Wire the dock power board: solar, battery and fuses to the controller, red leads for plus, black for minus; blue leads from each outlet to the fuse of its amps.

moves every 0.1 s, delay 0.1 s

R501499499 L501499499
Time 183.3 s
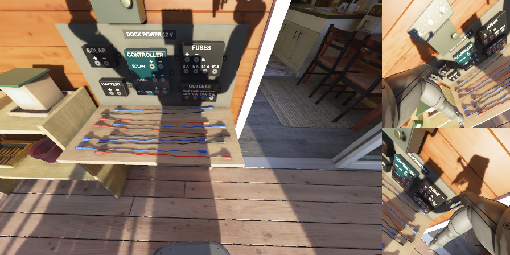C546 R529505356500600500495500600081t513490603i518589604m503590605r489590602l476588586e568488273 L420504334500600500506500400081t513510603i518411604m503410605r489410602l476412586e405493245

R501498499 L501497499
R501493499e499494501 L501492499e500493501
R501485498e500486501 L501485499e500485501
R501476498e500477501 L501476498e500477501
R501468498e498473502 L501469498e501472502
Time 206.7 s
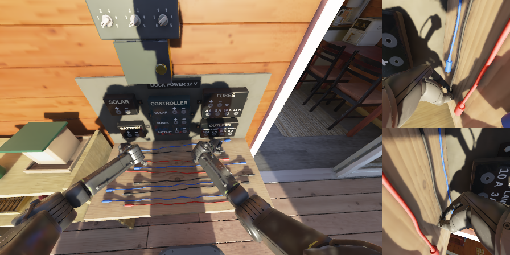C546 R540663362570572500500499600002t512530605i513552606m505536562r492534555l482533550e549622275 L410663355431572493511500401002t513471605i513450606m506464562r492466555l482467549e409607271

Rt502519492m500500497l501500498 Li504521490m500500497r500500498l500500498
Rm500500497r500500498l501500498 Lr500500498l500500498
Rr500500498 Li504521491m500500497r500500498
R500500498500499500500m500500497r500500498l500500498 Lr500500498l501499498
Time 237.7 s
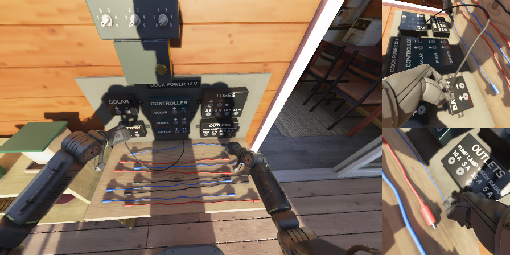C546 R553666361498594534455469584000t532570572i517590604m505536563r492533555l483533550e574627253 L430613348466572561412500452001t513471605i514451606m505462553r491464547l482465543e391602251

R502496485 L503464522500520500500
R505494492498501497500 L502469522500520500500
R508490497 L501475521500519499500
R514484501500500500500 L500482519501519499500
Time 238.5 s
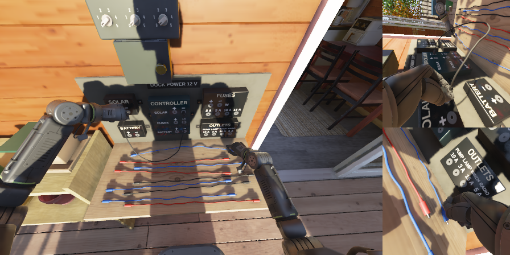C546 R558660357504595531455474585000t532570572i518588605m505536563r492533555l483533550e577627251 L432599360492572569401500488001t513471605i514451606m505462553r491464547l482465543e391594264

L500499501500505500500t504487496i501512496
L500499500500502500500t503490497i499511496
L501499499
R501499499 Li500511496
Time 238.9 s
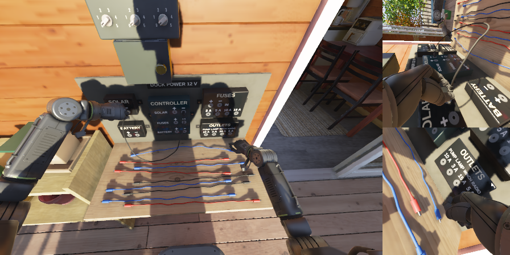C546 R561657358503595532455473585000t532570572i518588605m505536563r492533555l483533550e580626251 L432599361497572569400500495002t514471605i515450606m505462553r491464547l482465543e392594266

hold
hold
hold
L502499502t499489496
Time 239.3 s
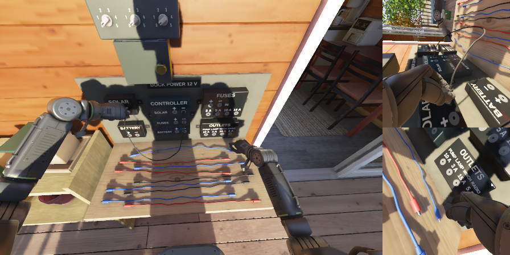C546 R561657358503595532455473585000t532570572i518588605m505536563r492533555l483533550e580626251 L432599361497572569400500495002t516471605i513451606m505462553r491464547l482465543e392594266

L504498504
L505498505
hold
L502499502
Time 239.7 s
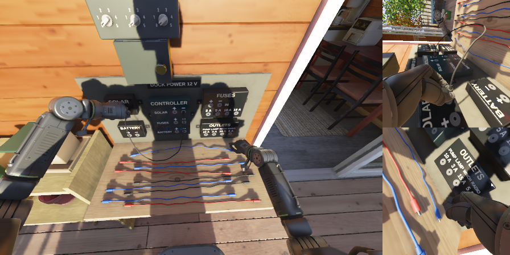C546 R561657358503595532455473585000t532570572i518588605m505536563r492533555l483533550e580626251 L433599362497572569400500495002t515471604i513451606m505462553r491464547l482465543e393594267

L500499502
L500499504
L500499504
L500499503
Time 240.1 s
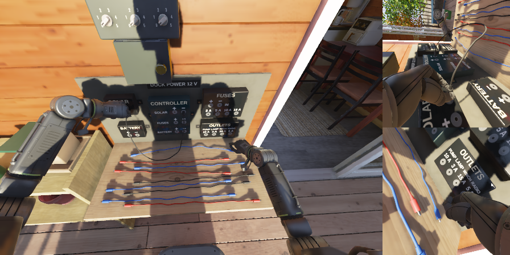C546 R561657358503595532455473585000t532570572i518588605m505536563r492533555l483533550e580626251 L433599363497572569400500495002t515471604i513451606m505462553r491464547l482465543e393594268

Lt498489497i502512496
Lt498487496i503514495
Lt498485495i503517494
Lt498483493i503519492
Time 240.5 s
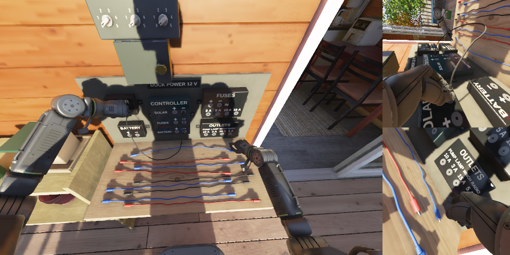C546 R561657358503595532455473585000t532570572i518588605m505536563r492533555l483533550e580626252 L433599364497572569400500495002t515471605i514450606m505462553r491464547l482465543e394594269

Lt499481492i503520491
Lt499476489i504525487
L499499501500501500500t500472487i506528485
L497499502500503500500t500472486i506529484
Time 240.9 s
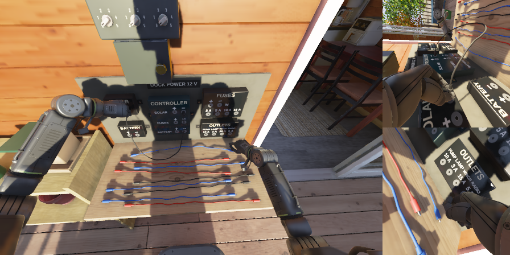C546 R561657358503595532455473585000t532570572i518588605m505536563r492533555l483533550e580626252 L433599364497572569400500495001t515470604i513451606m505462553r491464547l482465543e394594269

L497499503500505500500t500471486
L497499504500506500500
L498500504500505500500
hold
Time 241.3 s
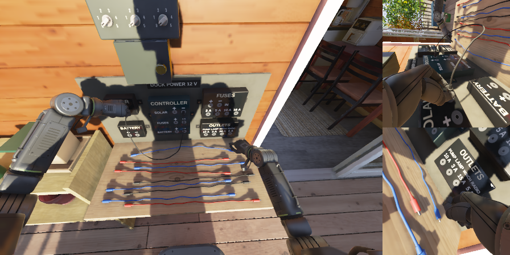C546 R561657358503595532455473585000t532570572i518588605m505536563r492533555l483533550e580626252 L432599365499572569400500499000t515470604i513451606m505462553r491464547l482465543e394593270

L499500503
hold
L499499502501500500500
Lt499472486
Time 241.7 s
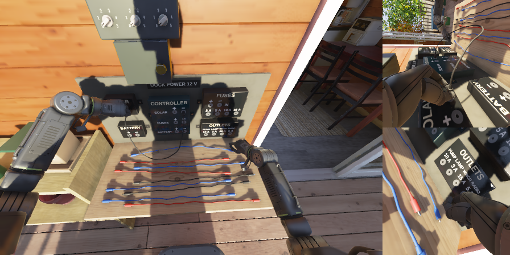C546 R561657358503595532455473585000t532570572i518588605m505536563r492533555l483533550e580626252 L432599365501572569400500502000t515470604i513451606m505462553r491464547l482465543e394593271

L500500502
hold
hold
L499500503500504500500
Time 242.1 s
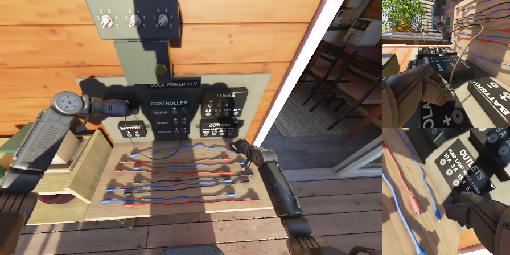C546 R561657358503595532455473585000t532570572i518588605m505536563r492533555l483533550e580626252 L432599365502572569400500502000t515470604i513451606m505462553r491464547l482465543e394593271

L498501504500509500500e499491507
L497501505500510500500e498489507
Lt498472486i506530483
L499500504
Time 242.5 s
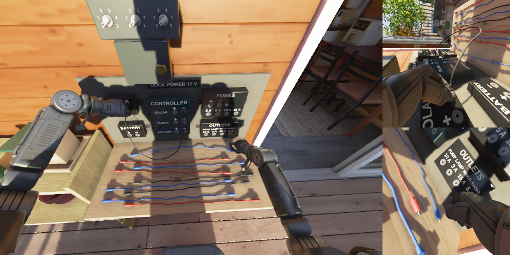C545 R561657358503595532455473585000t532570572i518588605m505536563r492533555l483533550e580626252 L432599365506572569400500508000t516470604i513451606m505462553r491464547l482465543e394591272

hold
hold
hold
L500500500t497481493i503521491
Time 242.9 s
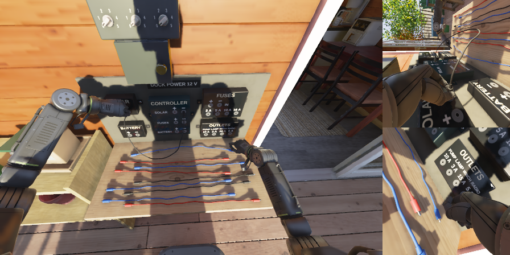C545 R561657359503595532455473585000t532570572i518588605m505536563r492533555l483533550e580626252 L432599366508572568401500511000t515470604i513451606m505462553r491464547l482465543e394590273

L501500498t499495499i501505499
L501501497t500501500i499499500
Lt500501500i499499500
Lt500501499i499499499
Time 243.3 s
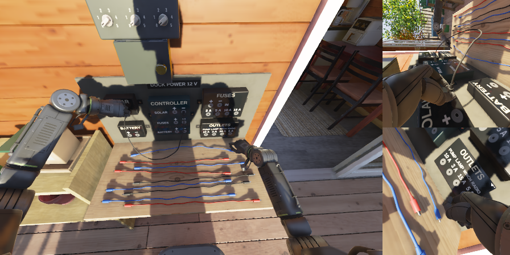C546 R561657358503595532455473585000t532570572i518588605m505536563r492533555l483533550e580626252 L432599365508572569401500511003t516472605i514449606m505462553r491464547l482465543e393590271

Lt500502499i500498499
Lt499506499i499494499m500500502r500500501l500500501
Lt498506500m500503504r500501504l500502504
Lm500501506r500501503l500501503
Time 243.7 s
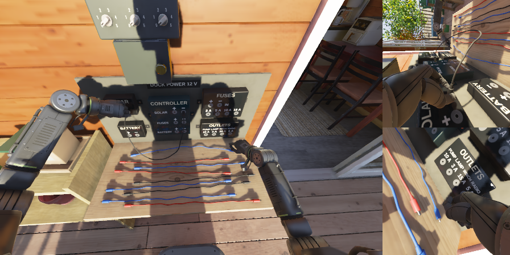C546 R561657358503595532455473585000t532570572i518588605m505536563r492533555l483533550e580626251 L432599364508572569401500511009t515476604i513445605m505463554r491464548l481465543e393590271

Lt498501500m500500503r500501505l501502504
Lt499500500i504500500m500501504l501501503
Li503501500m500499507
Li503501500
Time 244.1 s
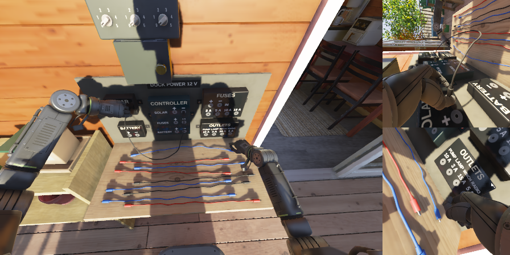C546 R561657358503595532455473585000t532570572i518588605m505536563r492533555l483533550e580626251 L432599364508572569401500511012t513478604i515443605m505465559r491466553l482467548e393590271

Li502500500m499498507
Lm499498507
Li501500500m499497507
Lm500496507
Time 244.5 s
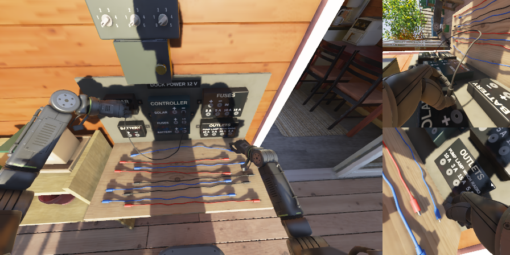C546 R561657358503595532455473585000t532570572i518588605m505536563r492533555l483533550e580626251 L432599364508572569401500511013t513478604i518443605m504462569r491466554l482467549e393590271

Lm500496507
Lm500495507
Lm500495507
Lm500495506
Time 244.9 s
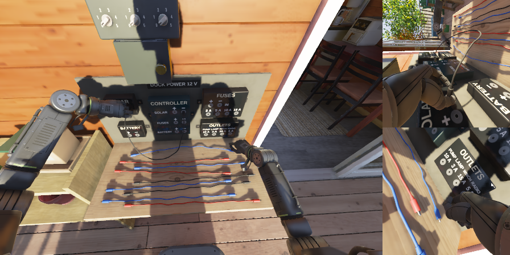C546 R561657358503595532455473585000t532570572i518588605m505536563r492533555l483533550e580626251 L432599364508572569401500511016t513478604i518443605m504457578r491466554l482467549e393590271

Lm500497505
Lm500498504
Lm500499504
Lm500499504
L501499498503499500500m500498504
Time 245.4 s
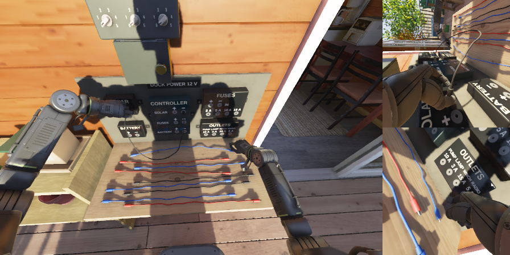C546 R561657358503595532455473585000t532570572i518588605m505536563r492533555l483533550e580626251 L432599364508572569401500511018t513478604i518443605m504453586r491466554l482467549e393590271

L501500496508498500500m500498504
L501502494514496500500m500498504
L501503492519495500500m500498504
L501504491522494499500m499498504
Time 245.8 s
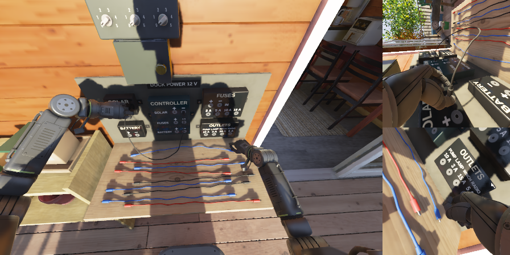C546 R561657358503595532455473585000t532570572i518588605m505536563r492533555l483533550e580626251 L432600363506564576400499508019t513478604i518443605m504450592r491466554l482467549e391593266

L501504491523494499500m499498504
L501504491524494499500m500498504
L501504491524494500500m500498504
L501504491523494500500m500498504
